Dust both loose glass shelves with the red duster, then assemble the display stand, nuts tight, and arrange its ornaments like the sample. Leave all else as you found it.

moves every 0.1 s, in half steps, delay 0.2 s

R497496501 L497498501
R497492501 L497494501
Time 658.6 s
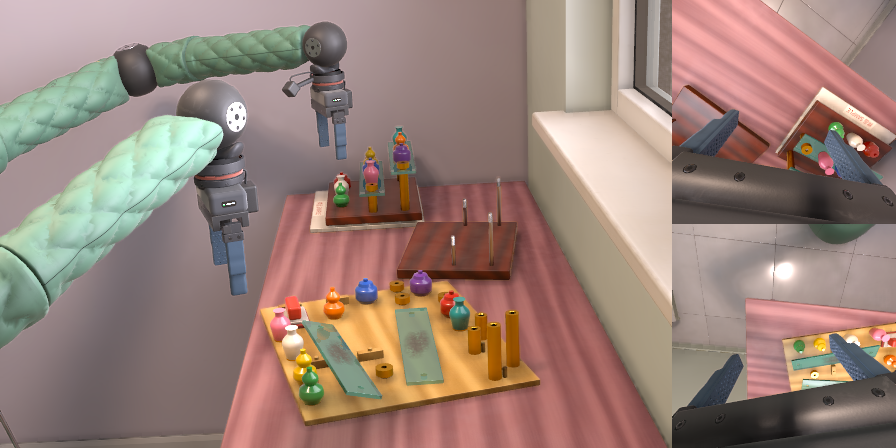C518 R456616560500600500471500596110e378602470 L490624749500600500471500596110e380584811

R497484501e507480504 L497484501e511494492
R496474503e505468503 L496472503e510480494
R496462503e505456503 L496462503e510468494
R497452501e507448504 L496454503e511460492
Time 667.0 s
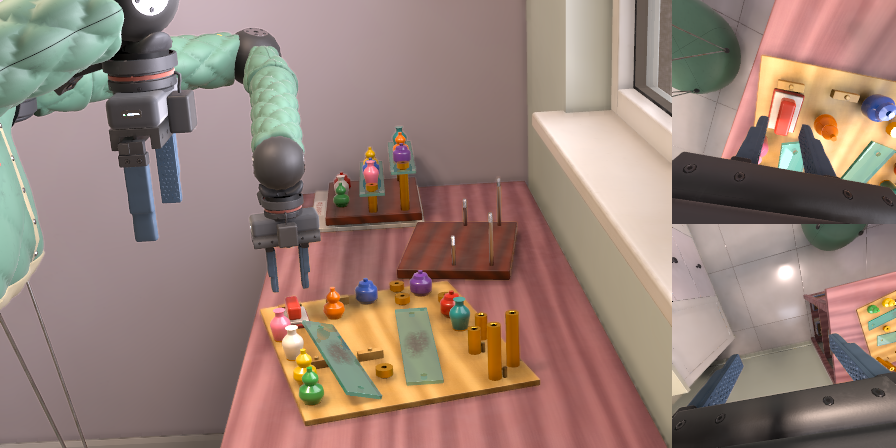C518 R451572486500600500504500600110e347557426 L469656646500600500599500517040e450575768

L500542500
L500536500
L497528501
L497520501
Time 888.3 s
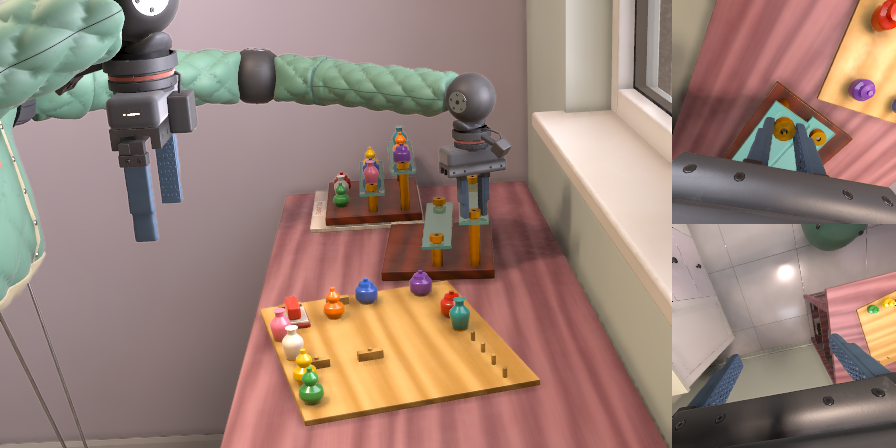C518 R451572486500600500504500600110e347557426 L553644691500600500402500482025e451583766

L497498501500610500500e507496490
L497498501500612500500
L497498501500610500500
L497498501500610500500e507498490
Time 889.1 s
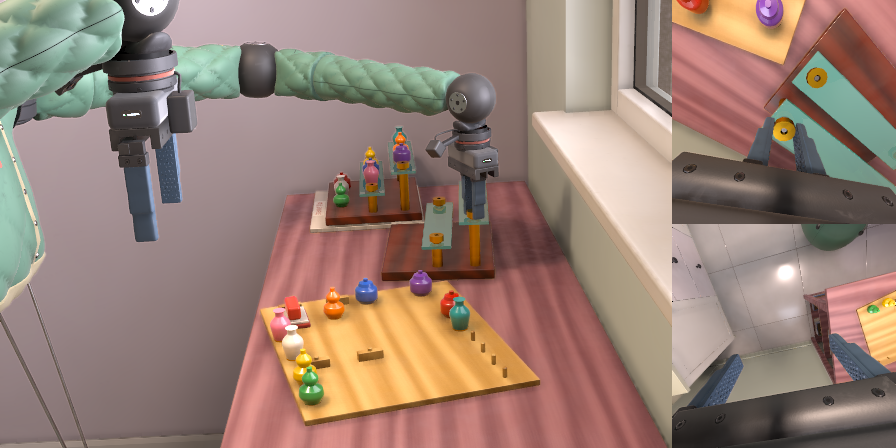C518 R451572486500600500504500600110e347558426 L553644691500600500486500599025e451581766

L496498503500610500500e507498490
L496498503500608500500
L496498503500608500500e507498490
L496498503500608500500
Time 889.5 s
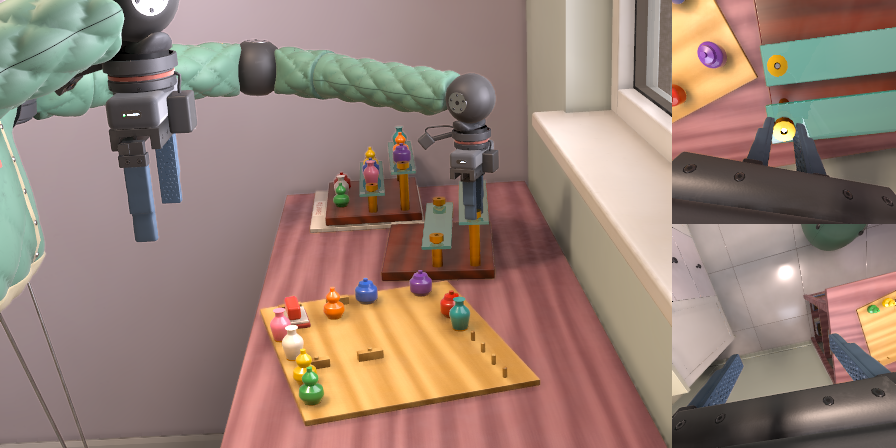C518 R451572486500600500504500600110e347557426 L553644690500600500562500578025e451580766

L496498503500610500500
L496498503500608500500e507500490
L496498503500608500500
L496498503500610500500e511496488
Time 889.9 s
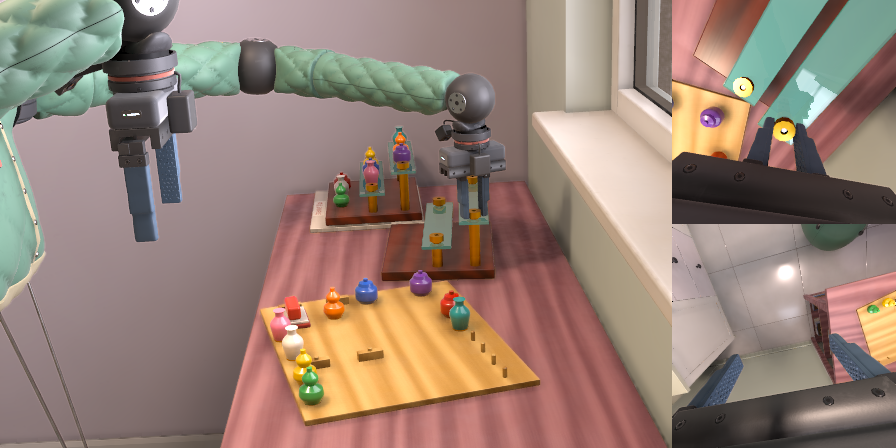C518 R451572486500600500504500600110e347557426 L553644690500600500600500510025e451579766

L496498503500608500500
L496498503500592500500
L496498503500578500500
L496498503500572500500e512500486
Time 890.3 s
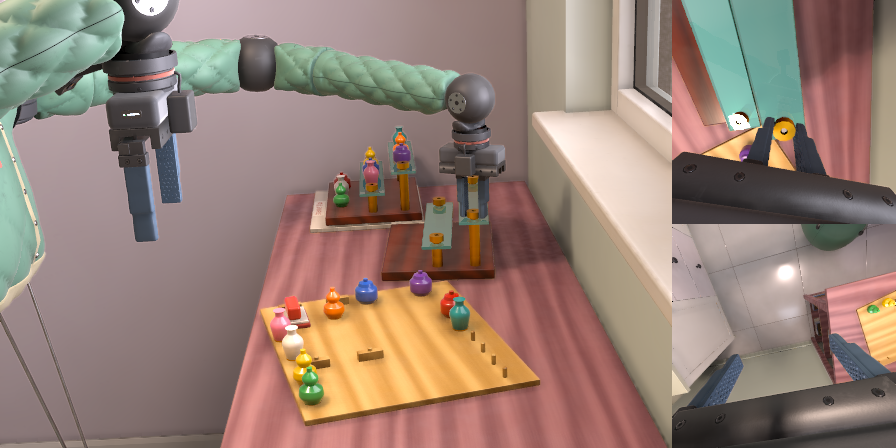C518 R451572486500600500504500600110e347558426 L553644690500600500579500439025e451578766

L498498504500570500500
L498498504500570500500
L499498502500568500500
L499496502500568500500e508500489
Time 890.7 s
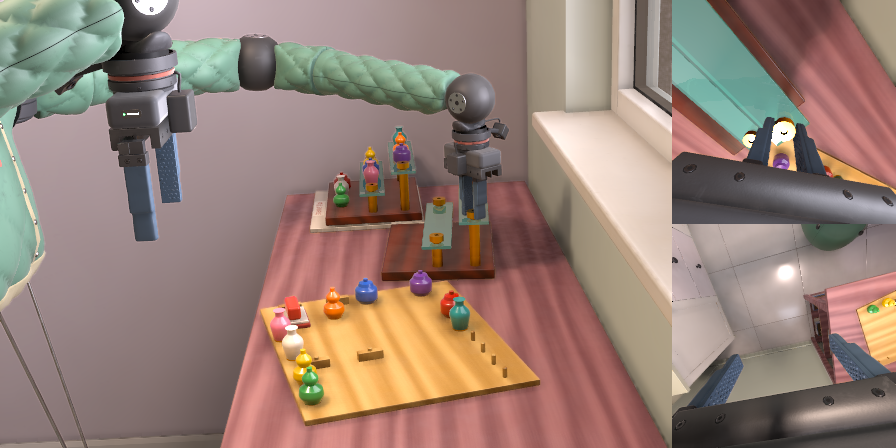C518 R451572486500600500504500600110e347557426 L553644690500600500539500408025e451578766

L497496501500564500500
L496496503500542500500
hold
hold
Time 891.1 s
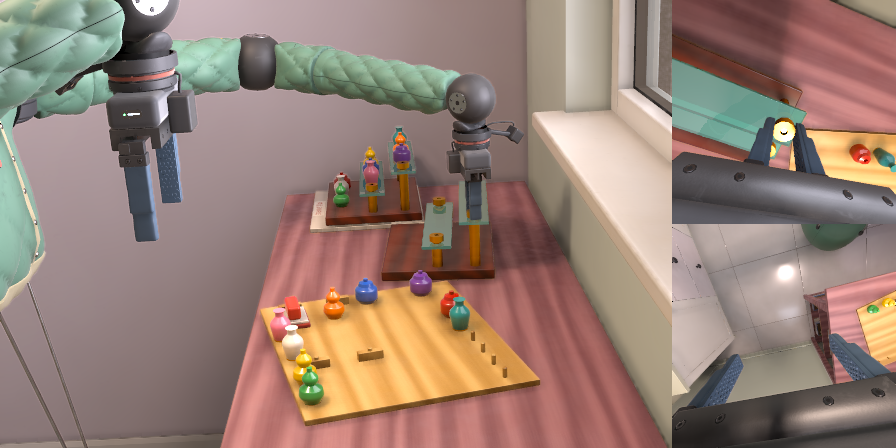C518 R451572486500600500504500600110e347557426 L553644691500600500500500400024e452577766

hold
L497496501500504500515
hold
hold
hold
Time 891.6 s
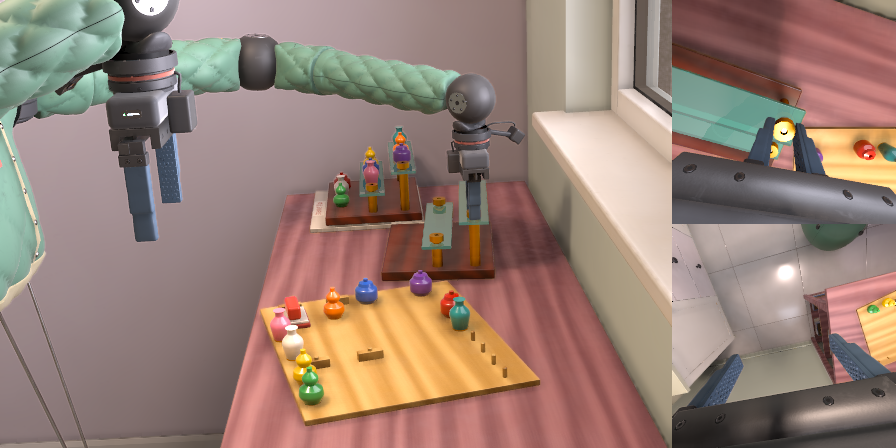C518 R451571486500600500504500600110e347557426 L553644690500600500498500400037e452577766

L499484502
L498460504500496500500
L495450493500486500503
L489460474498476499500e516486482
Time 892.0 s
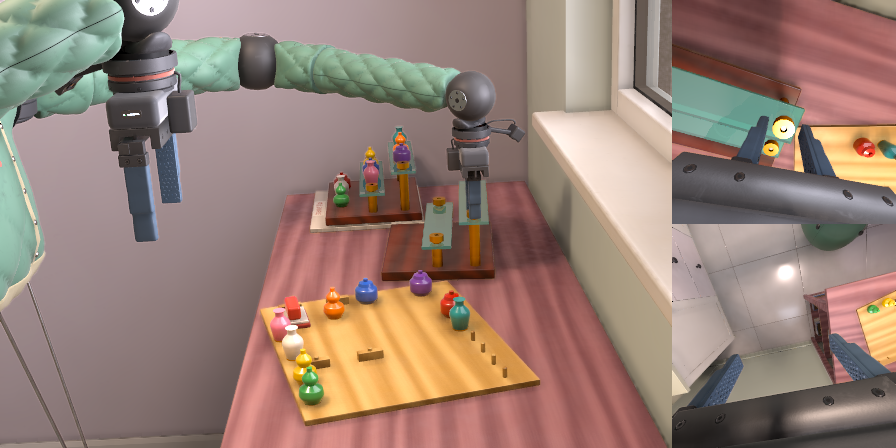C518 R451572486500600500504500600110e347557426 L553641691500600500498500400039e452576766

L482484452500468500500
L476500438500464500500
L474512428500462500505
L473516427500462500500
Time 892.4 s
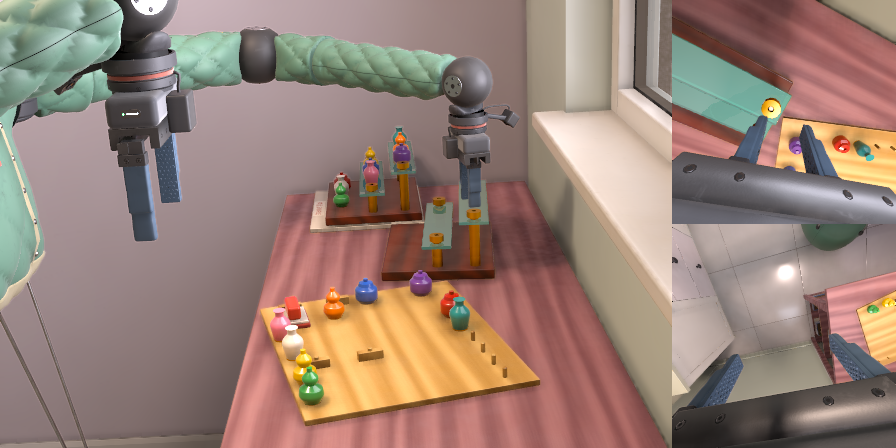C518 R451572486500600500504500600110e347557426 L550636681500600500520500402042e454574764

L473516427500464500500e529514458
L473516427500464500500e529508457
L473514427498464499504
L474514430498464499500
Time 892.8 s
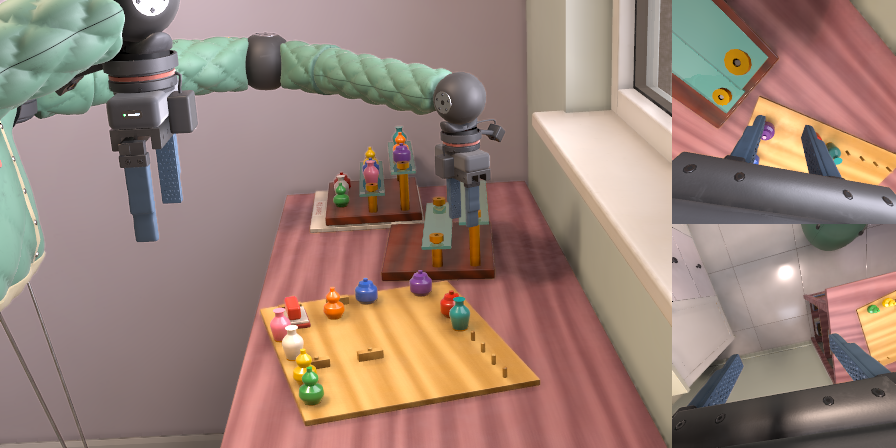C518 R451572486500600500504500600110e347558426 L545640665500600500546500411047e458576758

L473516427500464500500
L474518430500464500500
L476524433500466500504
L481536450500472500500e520522458
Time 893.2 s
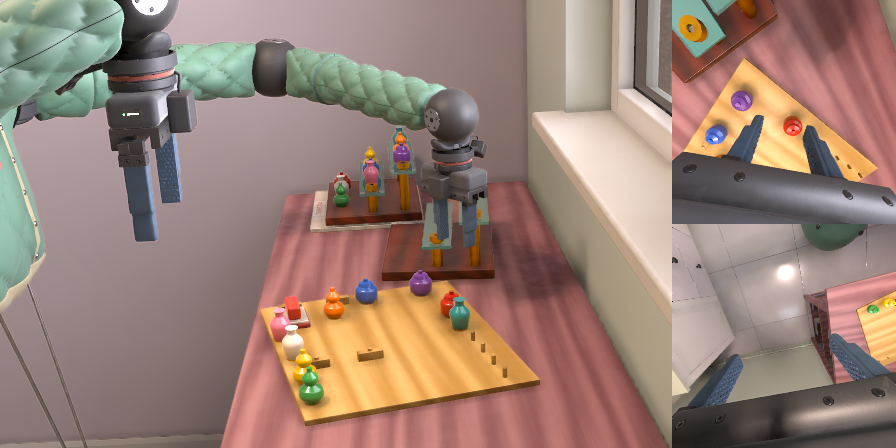C518 R451571486500600500504500600110e347557426 L539644649500600500568500427051e463579750

L485546465500482500500
L490550484
L497536496498498499500
L499516502
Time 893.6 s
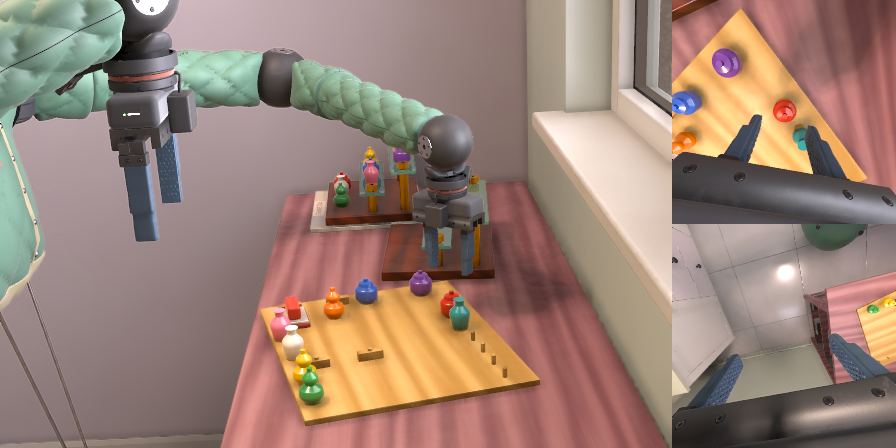C518 R451572486500600500504500600110e347557426 L536654641500600501578501437055e465584745

hold
hold
hold
hold
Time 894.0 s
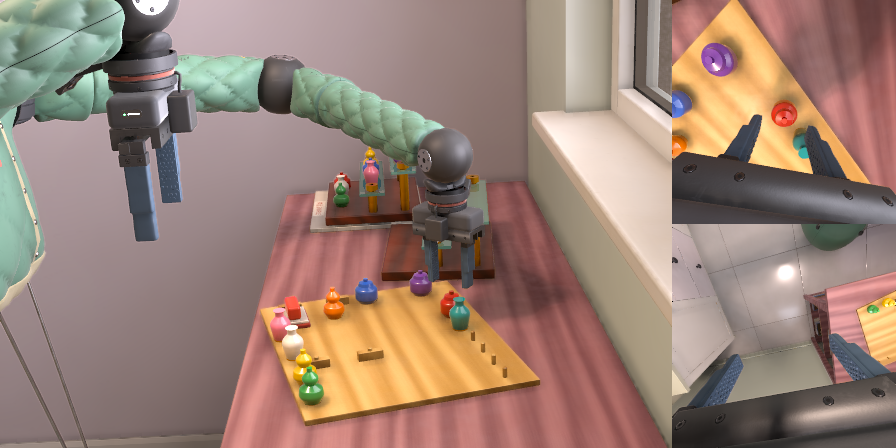C518 R451572486500600500504500600110e347557426 L536656641500600500578500438055e465585745

L499518502
L501538503
L498544504
L498540504
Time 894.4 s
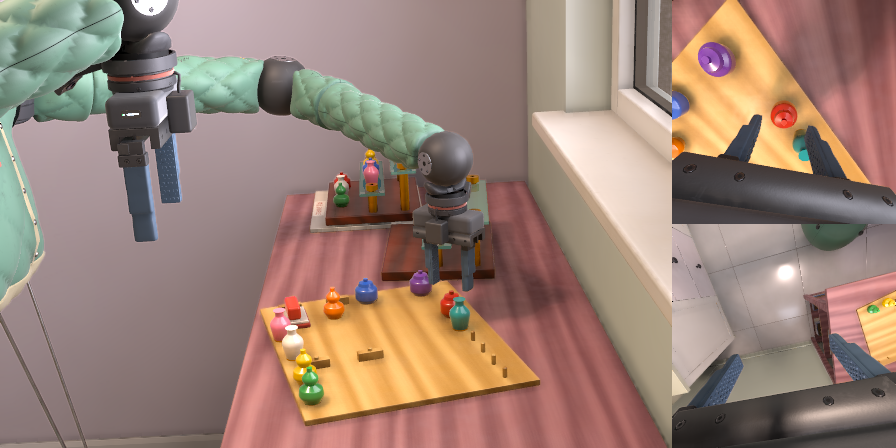C518 R451572486500600500504500600110e347557426 L537660641500600500578500438055e465588744

L499532502500500500500e508514481
L499522502
L499508502
hold
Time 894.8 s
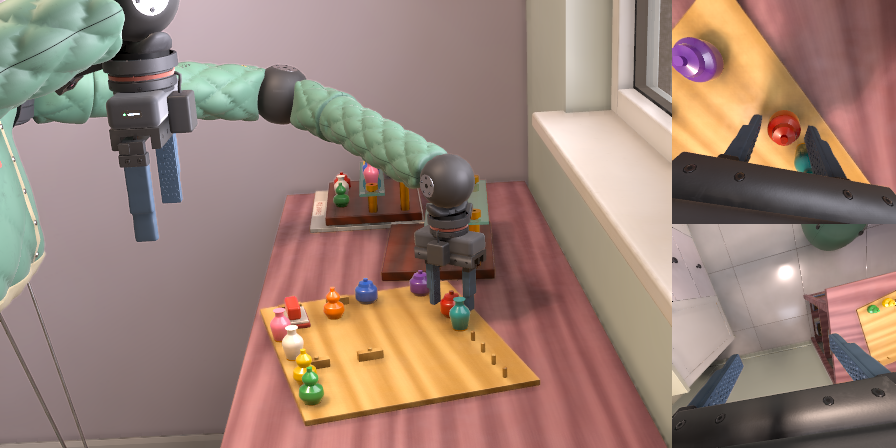C518 R451572486500600500504500600110e347557426 L537668641500600500578500438055e465590743

hold
L497498501500500500479
hold
hold
hold
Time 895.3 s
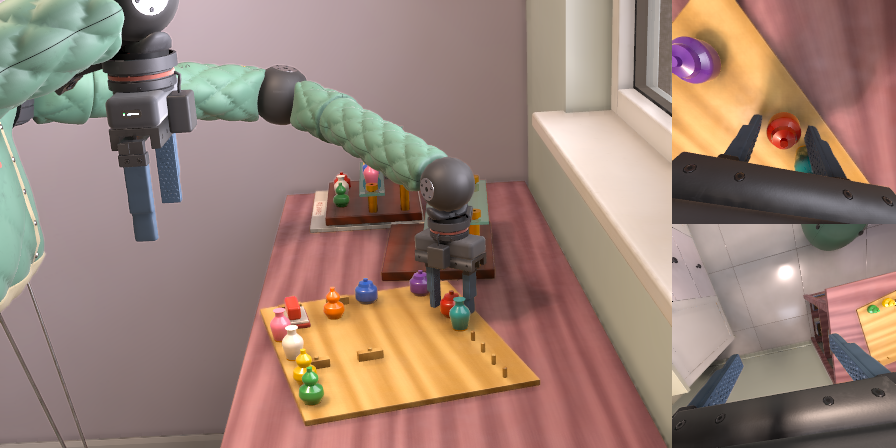C518 R451572486500600500504500600110e347557426 L537669641500600500578500438053e465591743

hold
hold
L499486502
L499464502
L499448502
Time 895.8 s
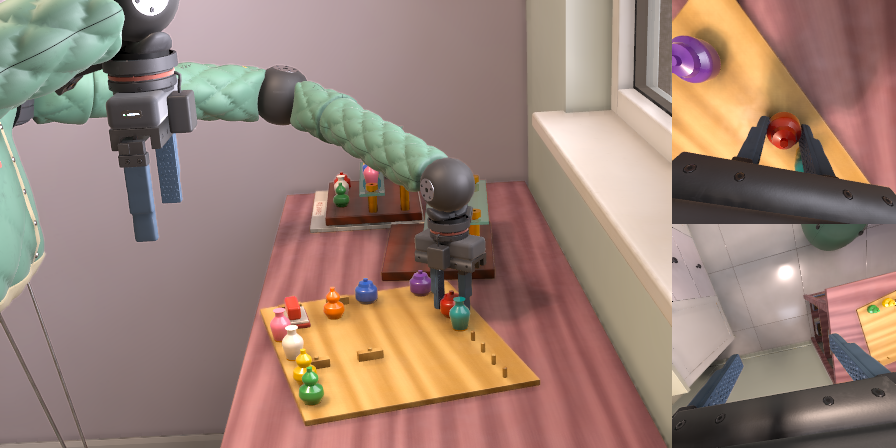C518 R451572486500600500504500600110e347557426 L537668641500600500578500438038e465590743

L496444503
L496456503
hold
L499492502
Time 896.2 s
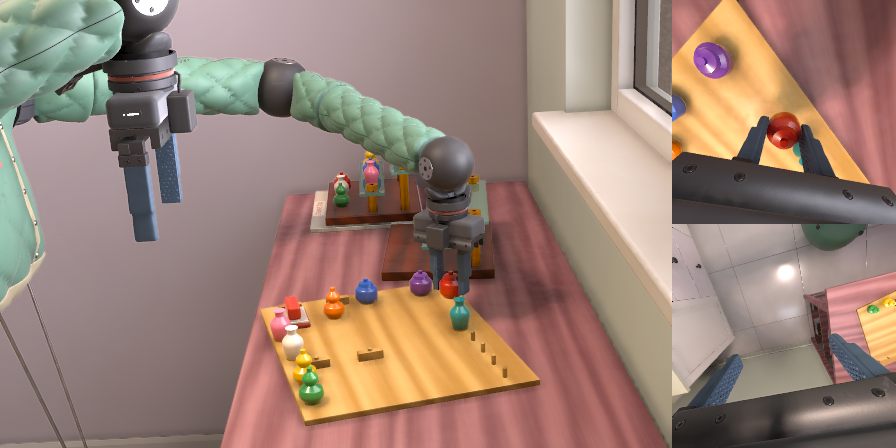C518 R451571486500600500504500600110e347557426 L537658641500600500578500438038e465586744

hold
hold
L498470504500502500500
L497442510500504500500
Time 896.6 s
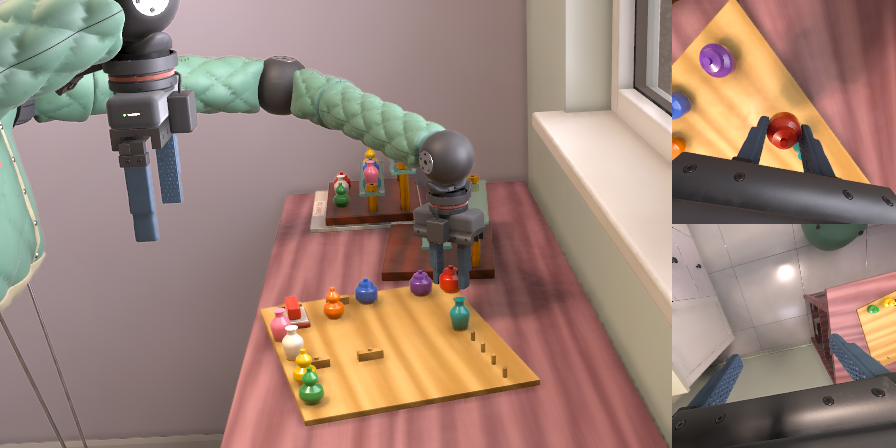C518 R451572486499600500504500600110e347557426 L537657641500600500578500438038e465586744

L492426537498506499500e492466523
L488436566500508500500e480468543
L486458592500510500500e468482558
L486488605499508502500e461494561
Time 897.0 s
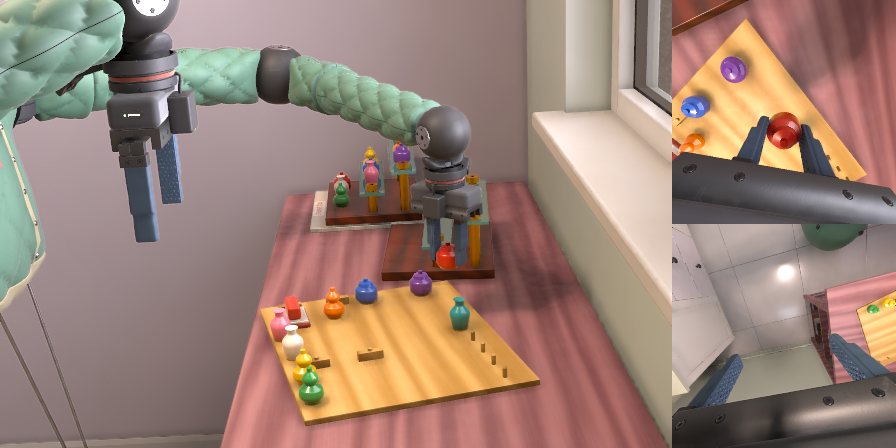C518 R451572486500600500504500600110e347557426 L535643650500600500575500433038e462579752

L485502610499508502500
L485504610500508500500
L483504606500508500500
L483502611500506500500e449498559
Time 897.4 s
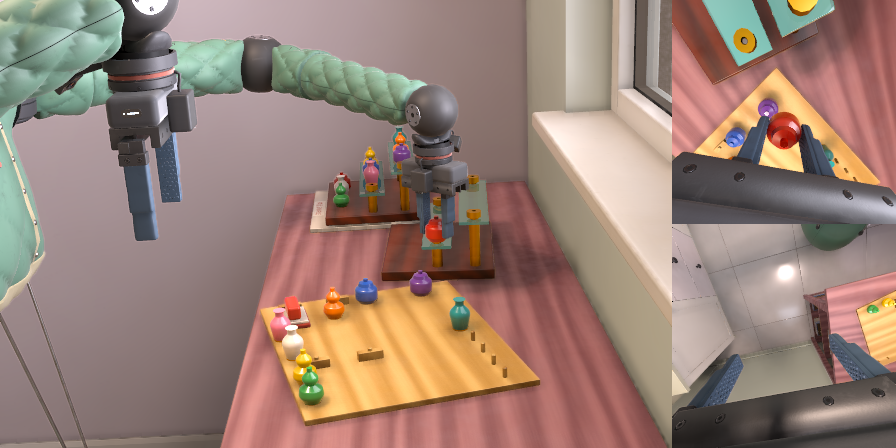C518 R451571486500600500504500600110e347557426 L533644671500600500571500429038e451578767

L484502613500506500500e448496556
L485500612500508500500e448498552
L484502609500508500500e452502545
L484504609502506501500e450498544
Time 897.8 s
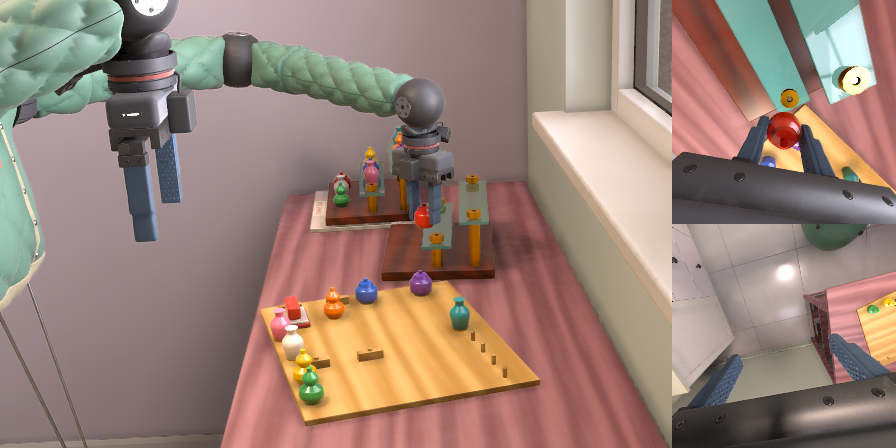C518 R451571486500600500504500600110e347557426 L530644694500600500567500426038e438577781

L485504610502506501500e448496543
L485502610500508500500e451500538
L484502613500508500500e449500537
L485508607500506500500e451498533
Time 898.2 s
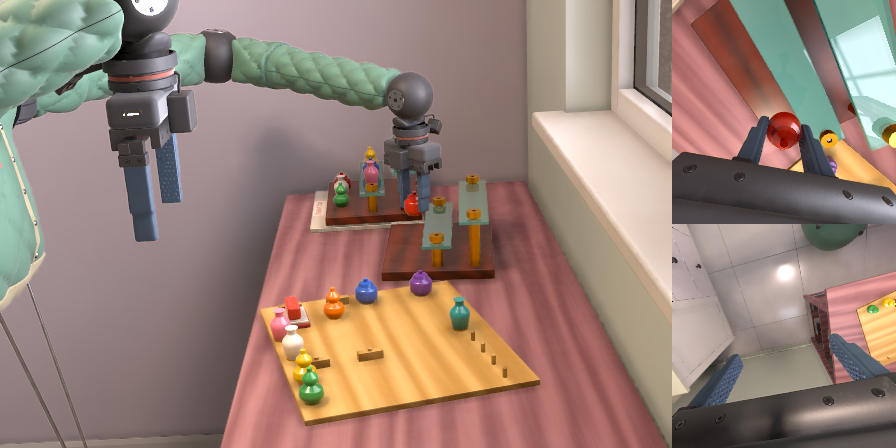C518 R451571486500600500504500600110e347558426 L526646721500600500562500422038e425576792

L486530592501506498500e463506523
L490554571
L494574542500502500500
L498574512
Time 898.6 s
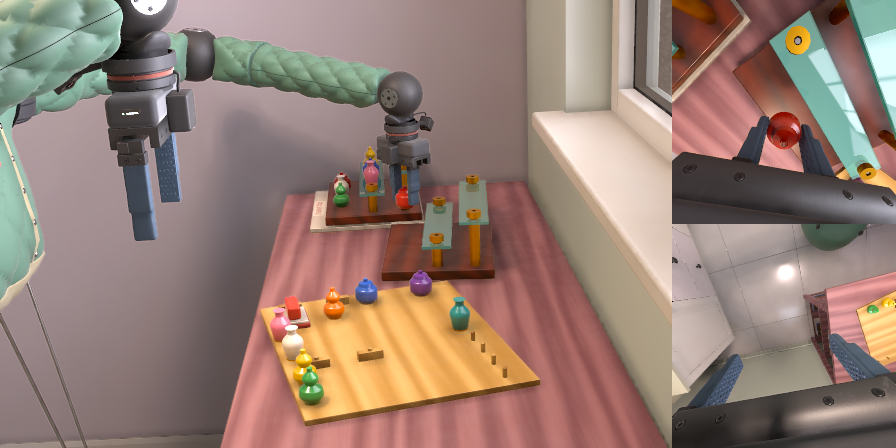C518 R450571486500600500504500600110e347557426 L524652737500600500560500420038e415577798

L498556499
L498532499
hold
L498500499
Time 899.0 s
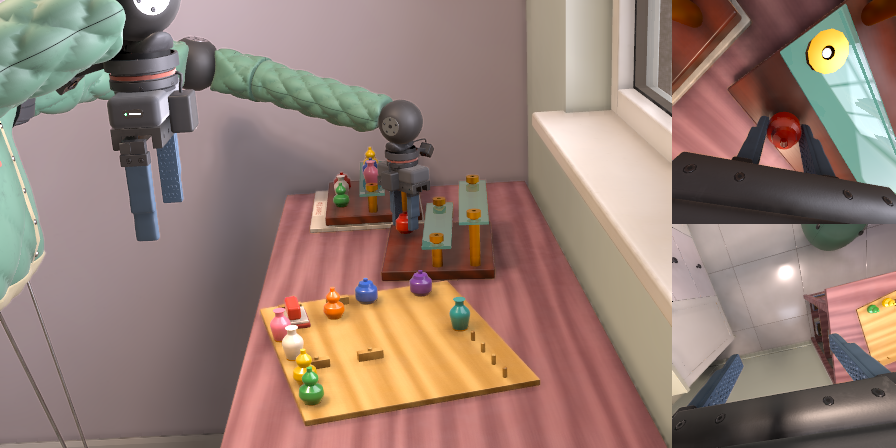C518 R451572486499600500504500600110e347557426 L524665739500600500559500420038e415581798

hold
hold
hold
hold
L497498501500500500512
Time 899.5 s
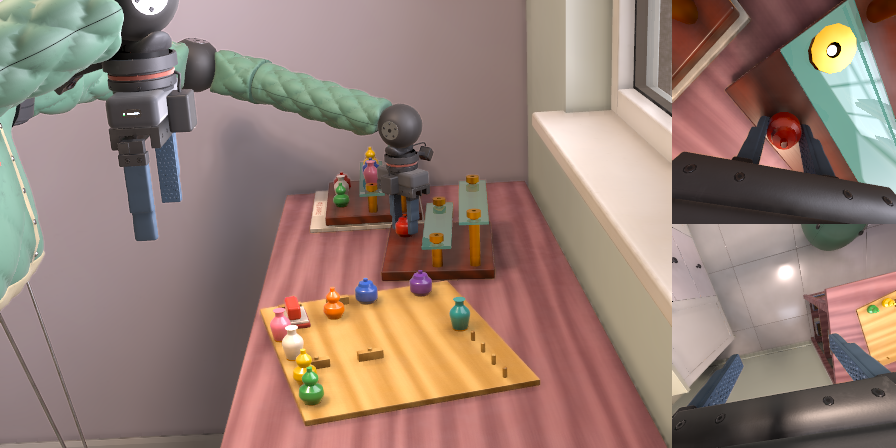C518 R451571486500600500504500600110e347557426 L524666739500600500559500420038e415581798

hold
hold
hold
L500482500
L500456500
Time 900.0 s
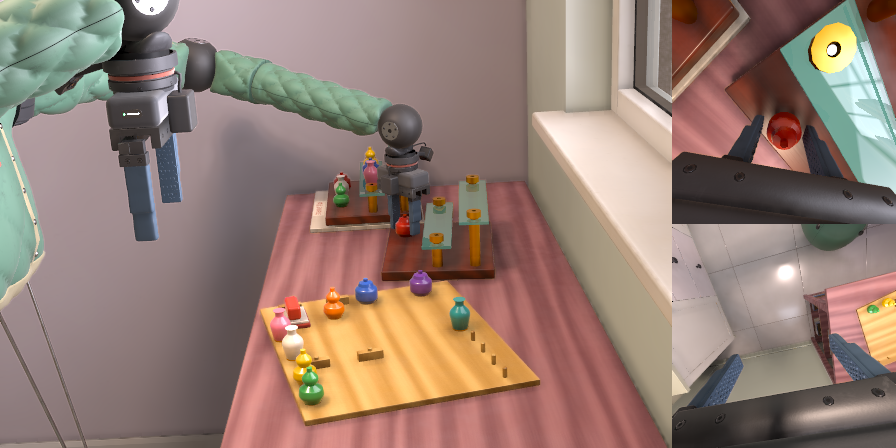C518 R451571486500600500504500600110e347557426 L524666739500600500559500420050e415581798

L493436492500496500500e504478500
L485430476500488500500
L478442448500482500500
L466468419500478500500
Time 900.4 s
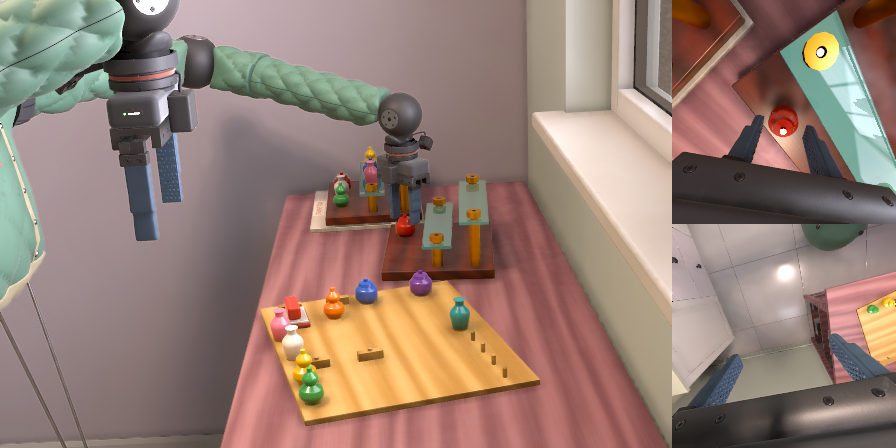C518 R451571486500600500504500600110e347558426 L523657738500600500561500421050e414577799

L457490401500478500500
L454498397500476500500e534506477
L456498398500476500500e538506475
L455496395499476502500e542506472
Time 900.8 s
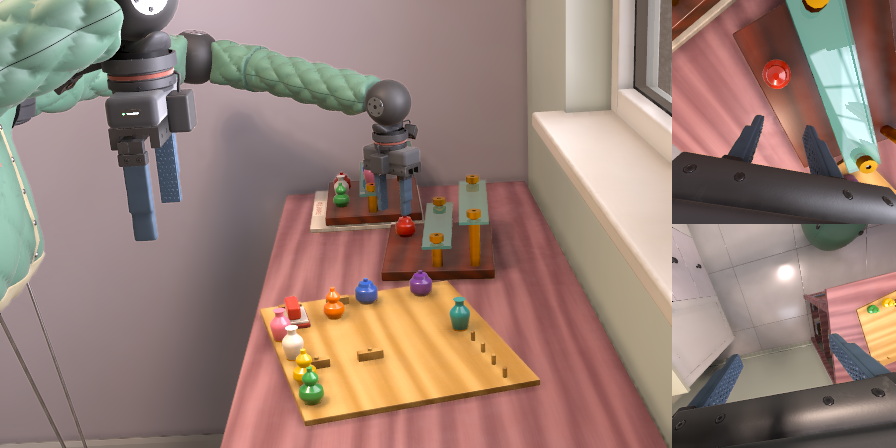C518 R451571486500600500504500600110e347557426 L516651720500600500573500432050e418578797

L454498397497478501500e544510469
L455496395498476499500
L455496400500476500500
L457496401500476500500
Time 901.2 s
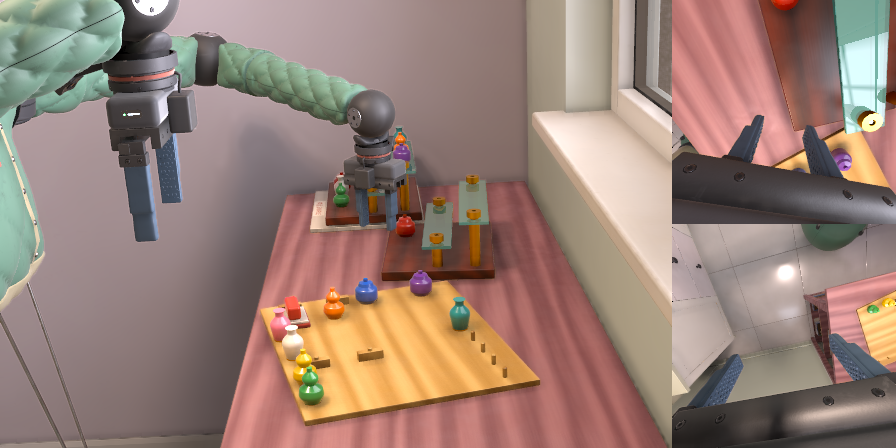C518 R451571486500600500504500600110e347557426 L507651697500600500584500446050e425579791

L456496398499476502500e556512453
L454498397497478501500e556514448
L456496398498478499500e556518446
L455496400500476500500e559518438
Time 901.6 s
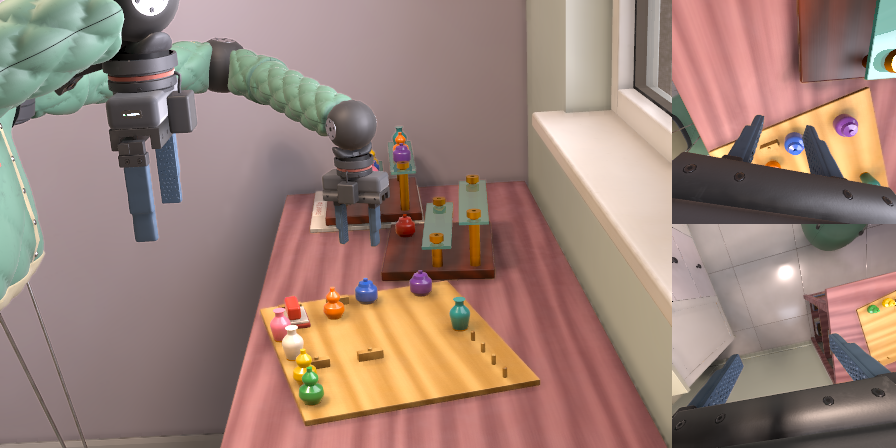C518 R451572486500600500504500600110e347557426 L498650675500600500592500462050e436581782

L455498400500476500500e562516433
L455498400500476500500
L454496397499476502500
L455494395497476501500
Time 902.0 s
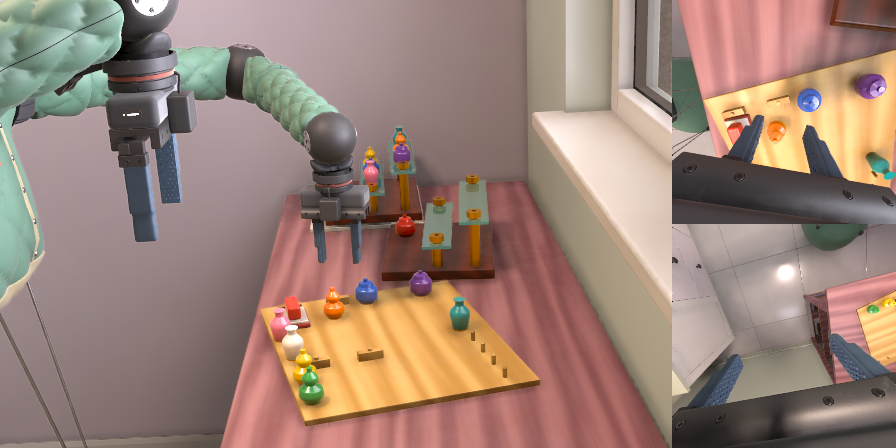C518 R451572486500600500504500600110e347557426 L489650653500600501598500478050e448585770

L454496397498476499500e557518417
L455496400500478500500
L456496398500478500500
L457498401500476500500
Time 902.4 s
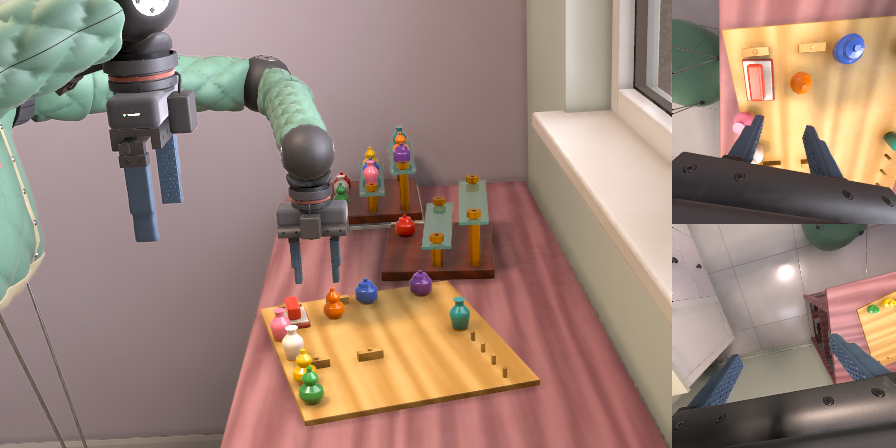C518 R451572486499600500504500600110e347557426 L479650630500600500600500496050e460588752

L464508418498480499500
L478526455498490499500
L490528485
L496514498
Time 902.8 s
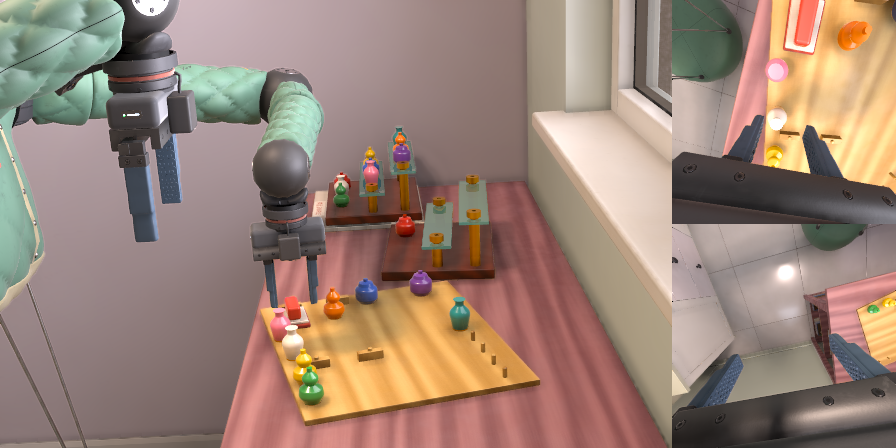C518 R451572485499600500504500600110e348557426 L472651611500600500599500511050e467594737

L499500502
hold
hold
L499520502500498500500e501508494
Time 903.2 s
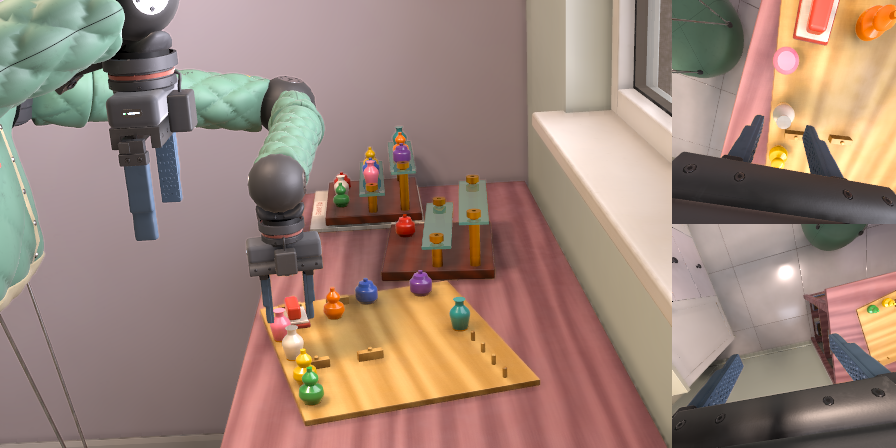C518 R451571486500600500504500600110e347557426 L471654610500600500599500512050e467595736

L499540502
L499546502
L499542502
L499532502
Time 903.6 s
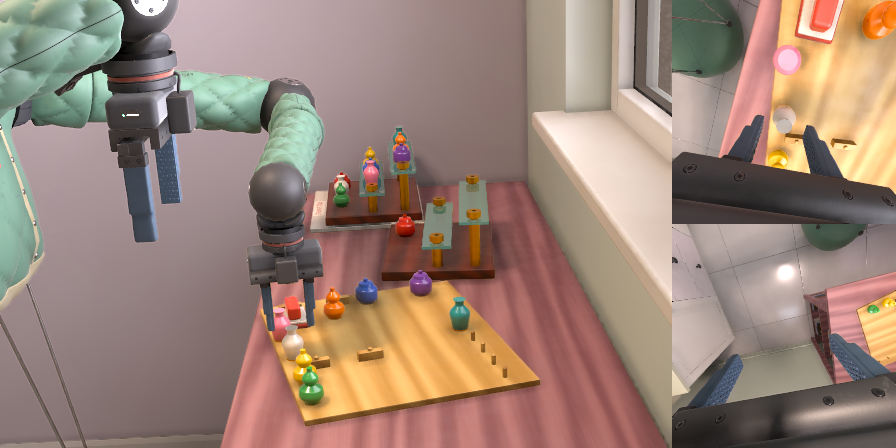C518 R451572485500600500504500600110e347557426 L471660610500600500599500512050e466598736

L499522502
L497510501
L497502501
hold
